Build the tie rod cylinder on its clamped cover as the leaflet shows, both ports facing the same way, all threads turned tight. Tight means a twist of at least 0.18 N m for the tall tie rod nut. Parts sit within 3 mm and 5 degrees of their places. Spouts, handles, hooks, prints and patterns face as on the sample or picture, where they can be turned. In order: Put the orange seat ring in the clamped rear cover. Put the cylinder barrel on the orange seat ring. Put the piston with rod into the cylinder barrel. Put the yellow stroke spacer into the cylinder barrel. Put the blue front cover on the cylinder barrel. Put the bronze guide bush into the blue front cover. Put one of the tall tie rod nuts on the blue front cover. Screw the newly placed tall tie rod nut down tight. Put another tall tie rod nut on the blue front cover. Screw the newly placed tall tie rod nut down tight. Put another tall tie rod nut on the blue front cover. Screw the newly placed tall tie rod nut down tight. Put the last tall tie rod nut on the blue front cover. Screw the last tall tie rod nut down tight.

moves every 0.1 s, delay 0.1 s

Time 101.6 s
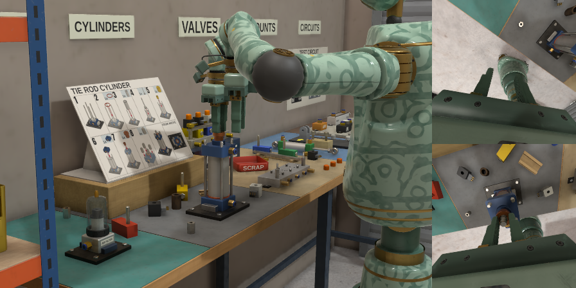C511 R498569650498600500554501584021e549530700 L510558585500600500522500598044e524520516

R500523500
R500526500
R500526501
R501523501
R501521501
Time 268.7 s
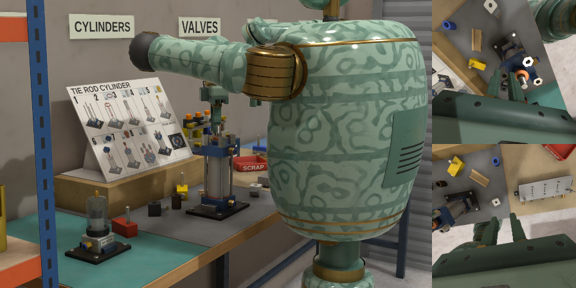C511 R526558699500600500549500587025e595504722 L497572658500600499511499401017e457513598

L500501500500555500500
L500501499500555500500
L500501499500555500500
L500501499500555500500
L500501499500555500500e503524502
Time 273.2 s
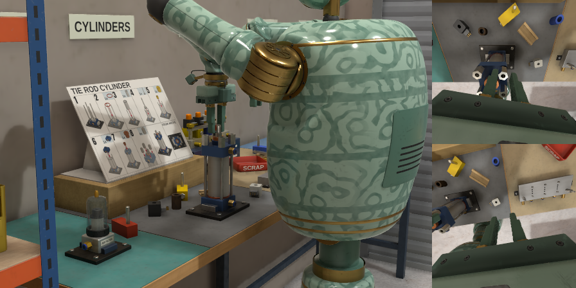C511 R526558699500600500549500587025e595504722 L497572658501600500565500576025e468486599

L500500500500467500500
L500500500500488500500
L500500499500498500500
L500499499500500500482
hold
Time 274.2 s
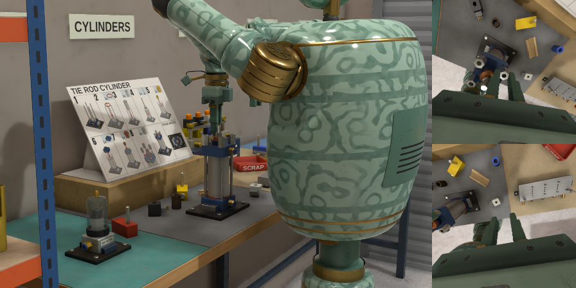C511 R526558699500600500549500587025e595504722 L497572658500600499535501594017e471483600

L500500501500553500500
L500500501500556500500
L500500501501557500500
L500500501501556500500
L500500501500556500500
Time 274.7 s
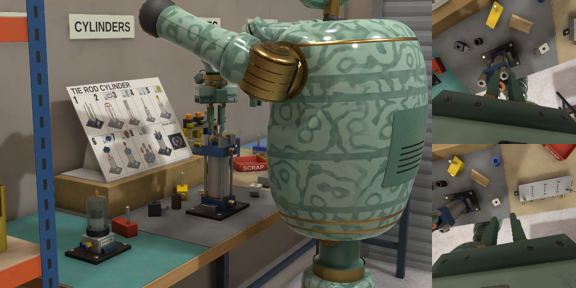C511 R526558699500600500549500587025e595504722 L497572658500600499597500525017e464494598

L500500501500556500500
L500500500501556500500
L500500500501556500500
L500500500500556500500
L500500500500556500500
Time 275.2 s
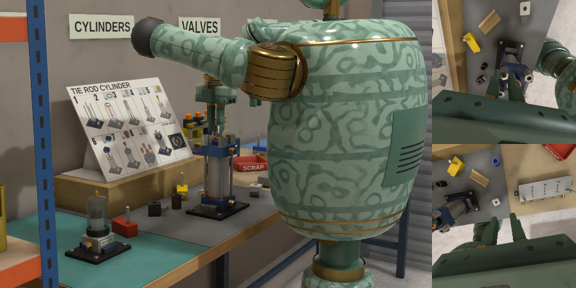C511 R526558699500600500549500587025e595504722 L497572658500600499573499432017e459505598

L500500500500556500500
L500500500500556500500
L500500500500555500500
L500500500500555500500
L500501500500555500500
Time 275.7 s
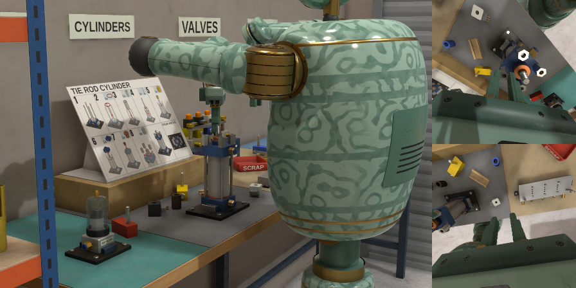C511 R526558699500600500549500587025e595504722 L497572658500600499481499402017e457516598

L500501499500555500500
L500501499500556500500
L500501499500556500500e502524501
L500501499500555500500
L500501499500555500500
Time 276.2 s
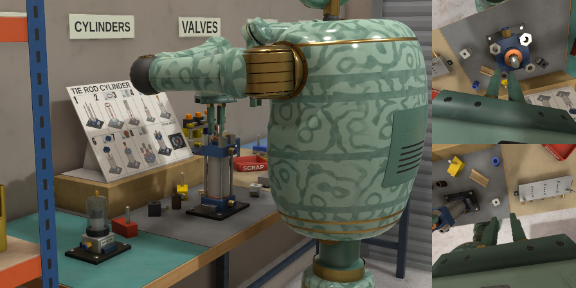C511 R527558699500600500549500587025e595504722 L497572658500600500407500464017e457527598

L500501499500556500500
L500501499500556500500e506523503
L500501499500556500500
L500501499500551500500e504513501
L500501499500533500500
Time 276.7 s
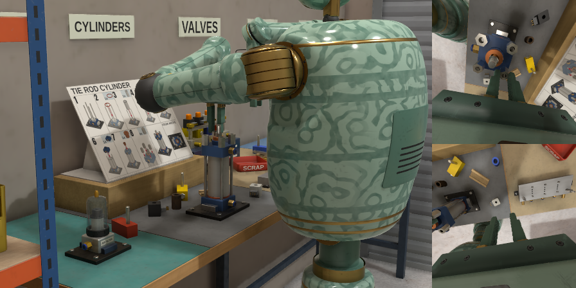C511 R527558699500600500549500587025e595504722 L497572659500600500419500559017e460537600

hold
hold
L500501499500500500500
hold
L500501499500500500510
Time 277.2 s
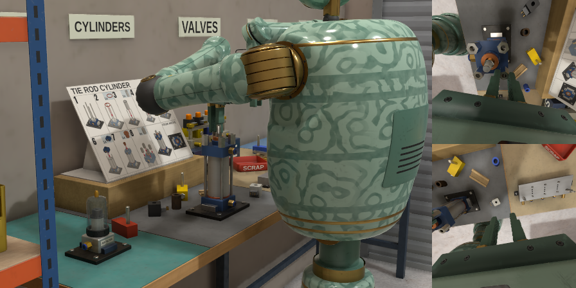C511 R527558699500600500549500587025e595504722 L497572659500600500433500574017e460539600

L500501499500499500508
hold
hold
L501499499500496500500
L500499499500478500500
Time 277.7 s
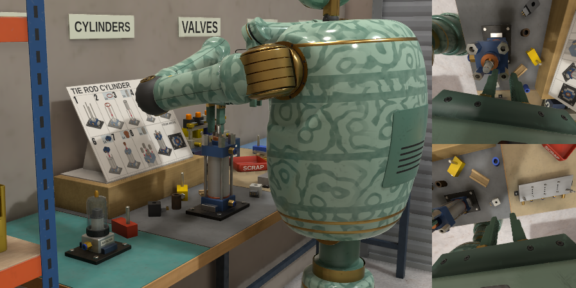C511 R526558699500600500549500587025e595504722 L497572658500600500432500573025e460539600

L500498500500458500500
L500498500500447500500
L500498500500444500500
L500498500500444499500
L501498500500445499500e497482498
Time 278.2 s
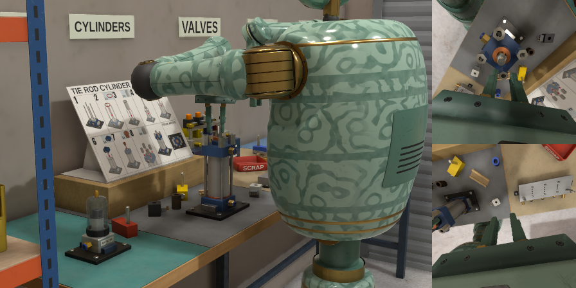C511 R526558699500600500549500587025e595504722 L497572658500600499400500501025e458530599

L501499499500445500500
L501500499500445500500
L500499500500445500500
L500499500500445500500
L500499500500445500500
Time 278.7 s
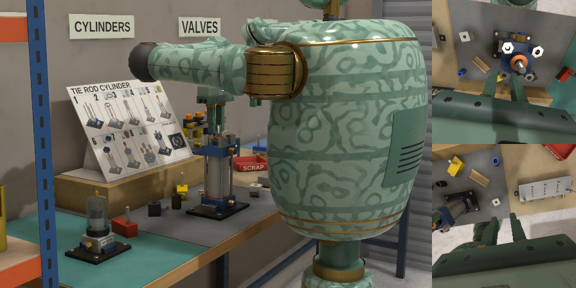C511 R526558699500600500549500587025e595504722 L497572658500600499445500416025e457519598

L500499500500444500500
L501499500500445500500
L501499499500445500500
L501499499500445500500
L500499500500445500500
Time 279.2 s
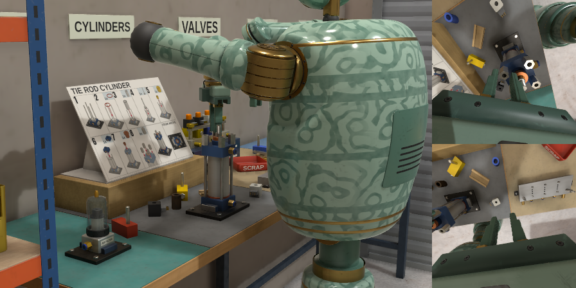C511 R526558699500600500549500587025e595504722 L497572658500600500542500409025e458507598

L500499500500445499500
L501499500500445499500
L501499499500445500500
L500499500500444500500
L500500500500445500500
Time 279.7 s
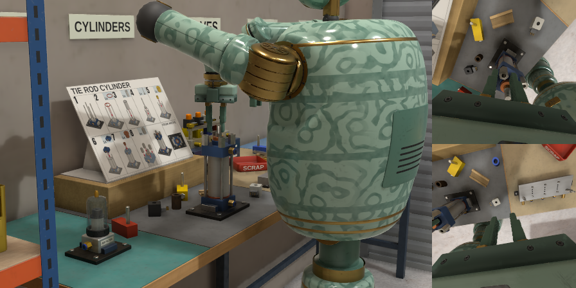C511 R526558699500600500549500587025e595504722 L497572658500600500599500486025e462496598

L501501500500445499500
L501501500500445499500
L500500499500445500500
L500500499500445500500
L501499500500448500500e509489501
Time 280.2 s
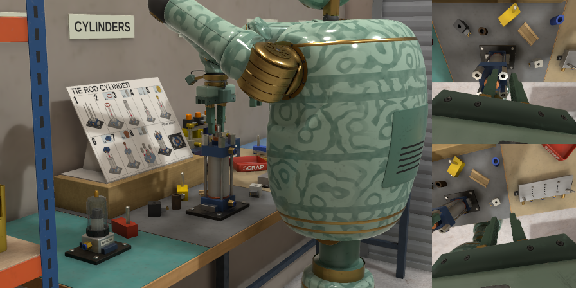C511 R526558699500600500549500587025e595504722 L497573658500600499565500576025e469485599

L501499500500467500500
L500499500500488500500
hold
L501500499500500500482
hold
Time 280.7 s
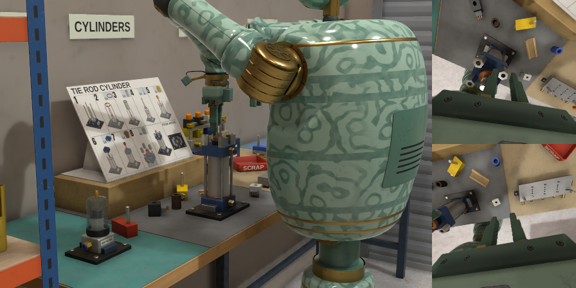C511 R526558699500600500549500587025e595504722 L497572658500600499530501595025e472482600

hold
hold
L501500501501504499500
L501500501501522499500
L501500501500543500500
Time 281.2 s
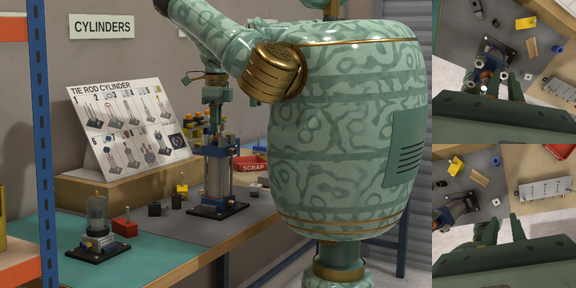C511 R526558699500600500549500587025e595504722 L497572658500600499535501594017e471483600

L501500501500554500500
L500500501501556500500
L500500501501556500500
L500500501500556500500
L500500501500556500500
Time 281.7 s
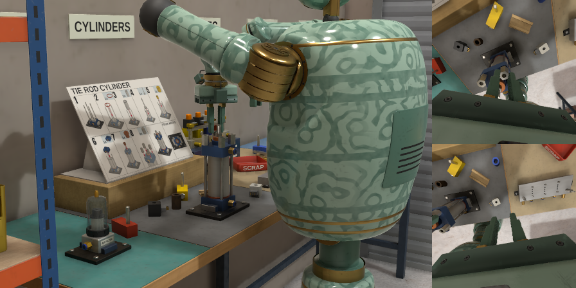C511 R526558699500600500549500587025e595504722 L497572658500600499597500526017e464493598

L500500500500556500500
L500500500500556500500
L500500500500556500500
L500501500501556500500
L500501500500556500500
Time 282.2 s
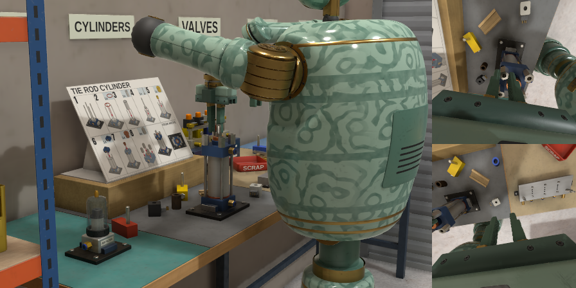C511 R526558699500600500549500587025e595504722 L497572658500600499573500432017e459505598

L500501500500556500500
L500501500500556500500
L500501500500556500500
L500501500500555500500
L500501500500555500500
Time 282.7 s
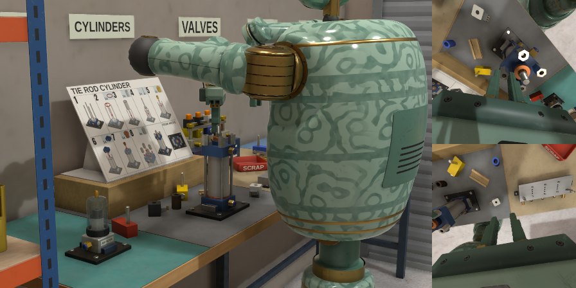C511 R526558699500600500549500587025e595504722 L497572658500600499481499402017e457515598

L500501499500556500500
L500501499500556500500
L500501499500555500500
L500501499500555500500e503525502
L500501499500556500500
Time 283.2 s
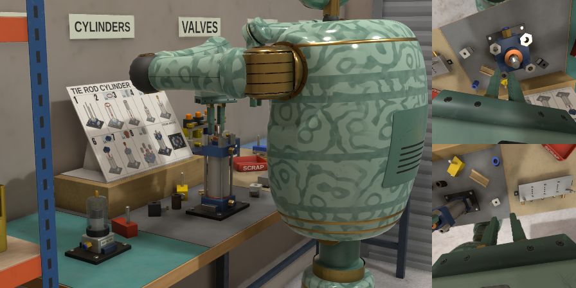C511 R526558699500600500549500587025e595504722 L497572658500600500407500463017e457526598

L500501499500556500500
L500501499500556500500
L500502499500556500500
L500502499500552500500
L500502499500533500500e502507500
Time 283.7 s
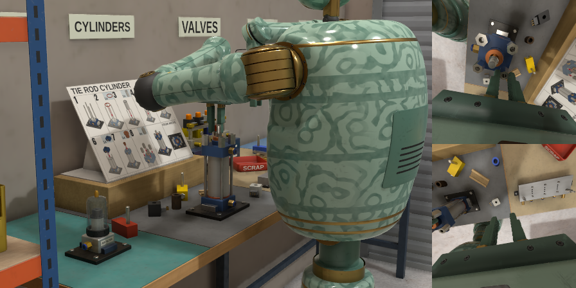C511 R527558699500600500549500587025e595504722 L497572659500600500419500558017e459536599

L500502499500513500500
hold
hold
L500501499500499500510
L500501499500499500508
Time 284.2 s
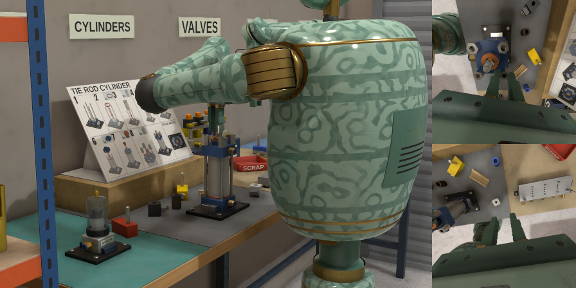C511 R526558699500600500549500587025e595504722 L497572659500600500432500574017e460538599

hold
hold
L500500499500496500500
L500499499500478500500
L500498500500458500500
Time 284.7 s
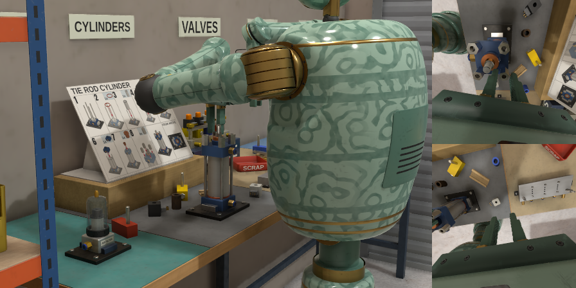C511 R526558699500600500549500587025e595504722 L497573658500600500428500570025e460538599

L500498500500447500500
L500498500500444500500e495480497
L501498500500444500500
L501499500500445500500
L500499500500445500500
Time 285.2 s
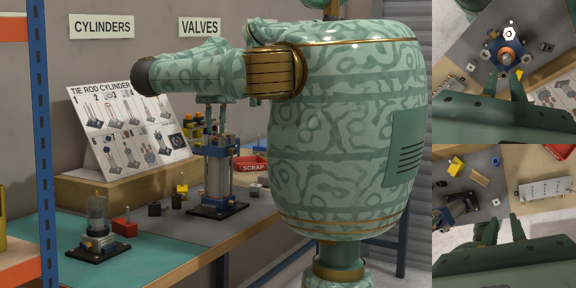C511 R526558699500600500549500587025e595504722 L497572658500600500402500481025e458528598

L500499500500445500500
L500499499500445500500
L500499499500444500500
L501499500500444500500e501482499
L501499500500445500500
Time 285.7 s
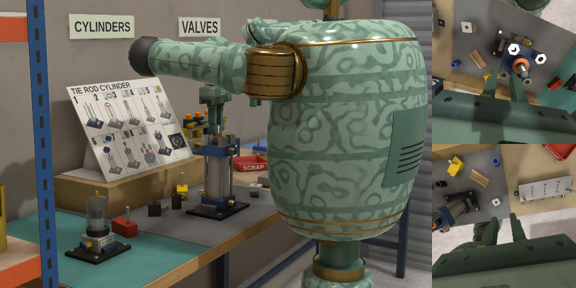C511 R526558699500600500549500587025e595504722 L497572658500600499464499407025e457516598

L500499500500445500500
L500499500500445500500
L501499500500445500500
L501499499501445499500
L500499499501445500500
